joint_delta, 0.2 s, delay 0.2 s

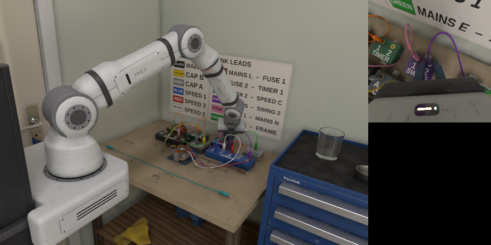R joints 17 61 80 64 28 -102, 774 -124 53, 50 28 -82, 49 -87 0, 23. Torso joints 602. Base. Camera -376 -642 602, 78 52 -36, 56 -82 3

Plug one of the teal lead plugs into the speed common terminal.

R512462542503505486500 B500500500
